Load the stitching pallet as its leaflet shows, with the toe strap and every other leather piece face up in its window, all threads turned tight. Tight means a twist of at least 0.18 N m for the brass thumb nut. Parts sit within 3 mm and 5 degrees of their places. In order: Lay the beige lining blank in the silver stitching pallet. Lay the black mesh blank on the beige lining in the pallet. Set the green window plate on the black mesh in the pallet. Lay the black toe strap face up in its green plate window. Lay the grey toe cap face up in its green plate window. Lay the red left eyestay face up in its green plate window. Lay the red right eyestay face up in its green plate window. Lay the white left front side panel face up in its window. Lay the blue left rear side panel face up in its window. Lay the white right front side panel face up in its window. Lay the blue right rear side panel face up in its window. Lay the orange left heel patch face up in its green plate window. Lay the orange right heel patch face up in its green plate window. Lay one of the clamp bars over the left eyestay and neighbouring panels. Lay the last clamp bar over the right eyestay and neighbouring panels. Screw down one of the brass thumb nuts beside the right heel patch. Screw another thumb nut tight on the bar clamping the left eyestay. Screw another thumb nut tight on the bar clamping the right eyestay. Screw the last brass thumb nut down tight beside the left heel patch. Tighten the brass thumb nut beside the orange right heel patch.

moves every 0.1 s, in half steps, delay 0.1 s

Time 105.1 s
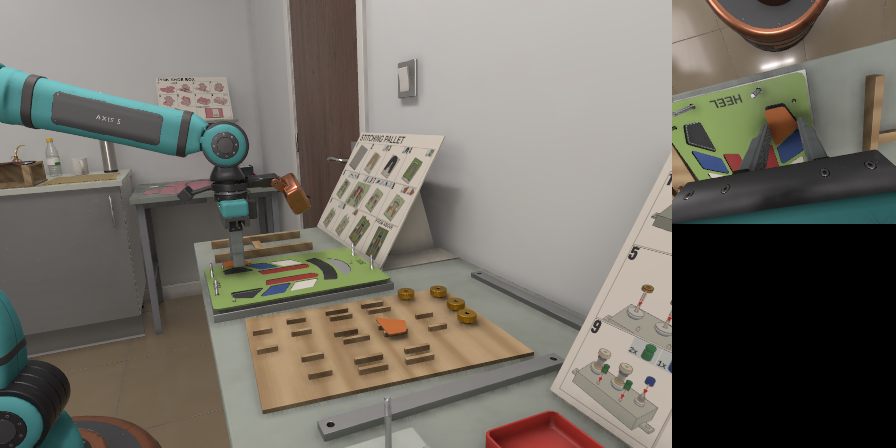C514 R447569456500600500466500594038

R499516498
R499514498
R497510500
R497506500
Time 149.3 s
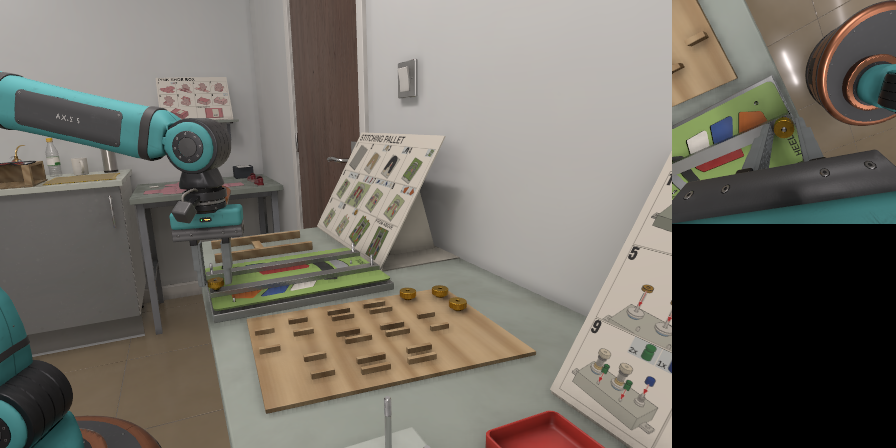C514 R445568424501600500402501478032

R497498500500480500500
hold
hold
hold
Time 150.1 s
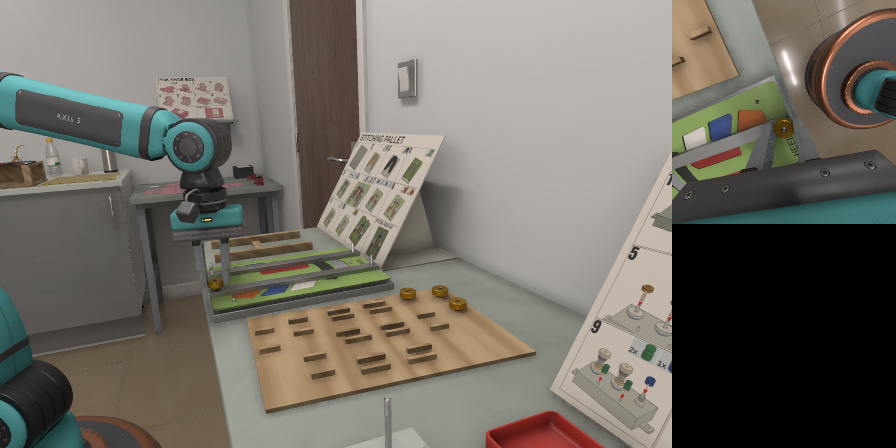C514 R445568424500600500401500490026

R499498498500634500500
R499498498500636500500
R499498498499634498500
R499498498499634498500
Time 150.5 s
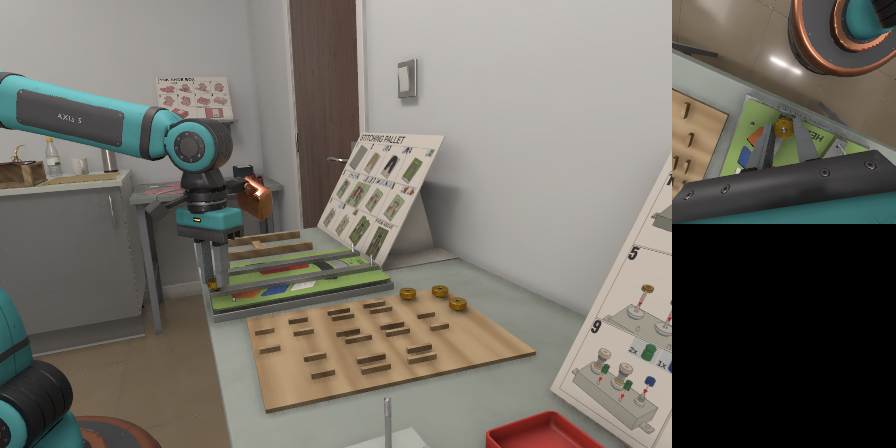C514 R445568424499600500421499561026

R499498498499634498500
R499498498499636498500
R499498498499634498500
R499498498497634500500
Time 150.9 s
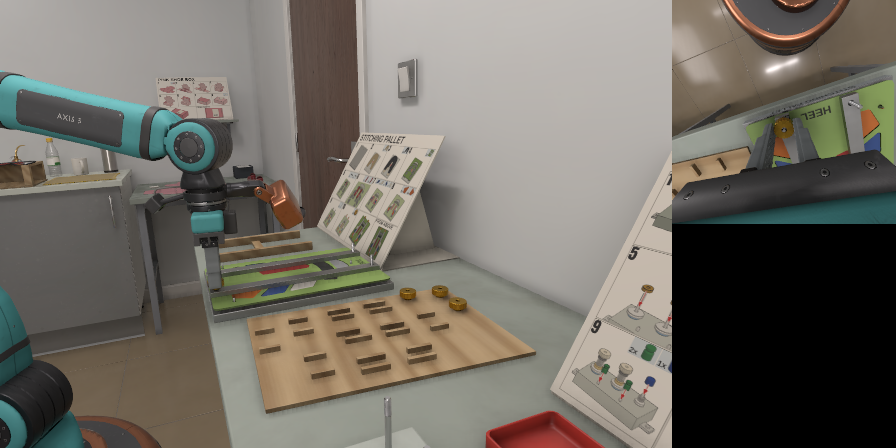C514 R445568424499600500485499599026

R499496498497634500500
R499496498497634500500
R499496498497634500500
R499496498497634500500
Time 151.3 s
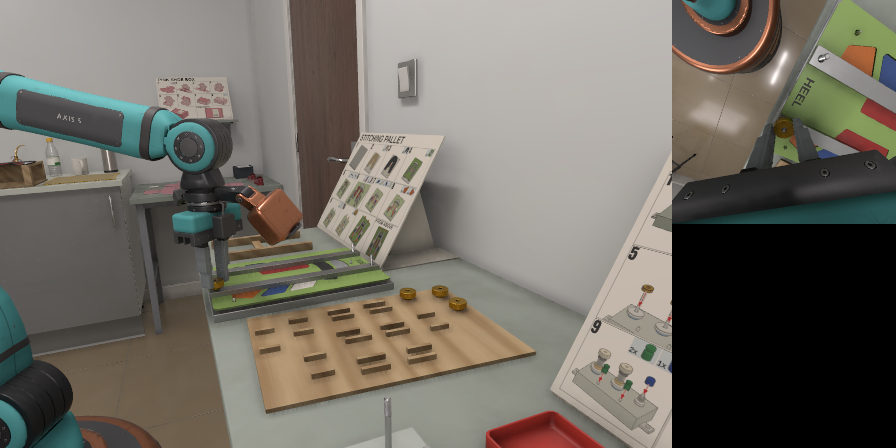C514 R445568424500600500558500582026

R499496498498636501500
R499496498500636500500
R499496498500636500500
R499496498498634501500
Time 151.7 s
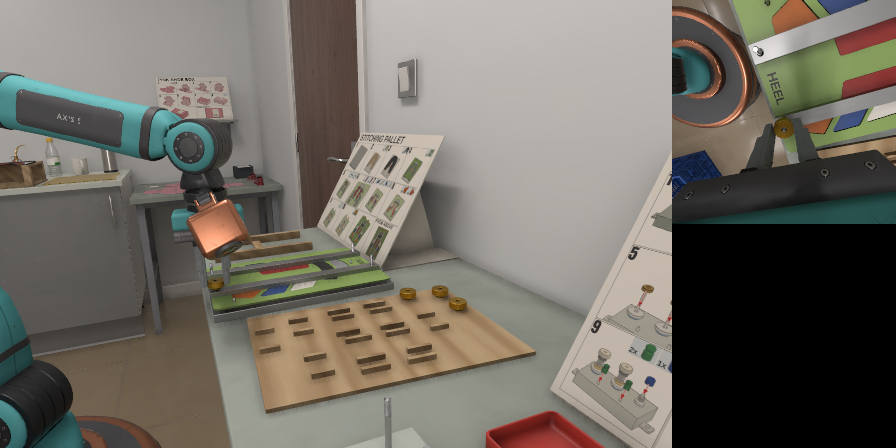C514 R445568424500600501598500518026

R499496498498634501500
R499496498498634501500
R499496498500634500500
R499496498500634500500
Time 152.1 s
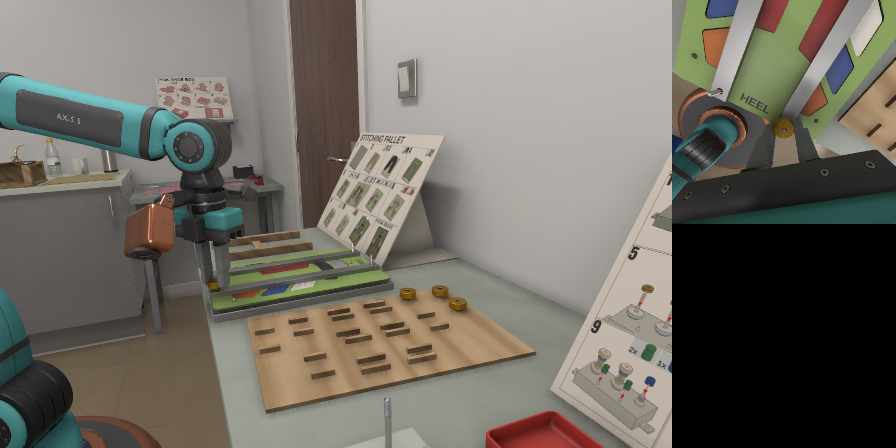C514 R445568424500600500584500445026

R499496498500634500500
R499496498500628500500
R499496498500592500500
R499496498500552500500
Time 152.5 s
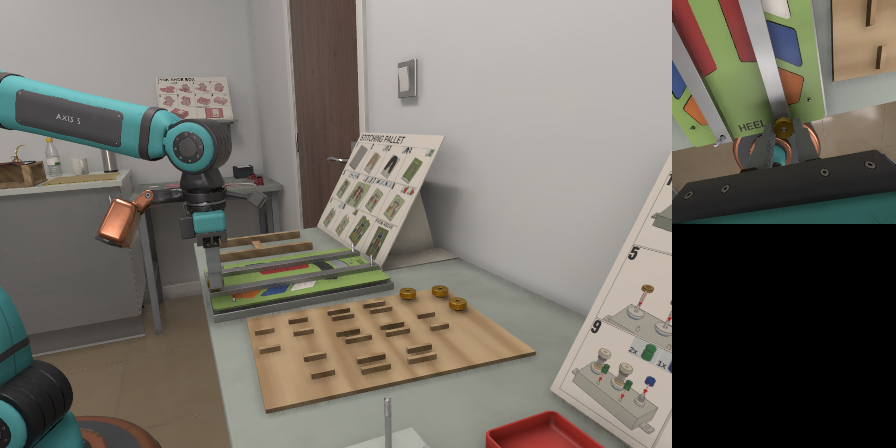C514 R445568424500600500525500403026

hold
hold
hold
hold
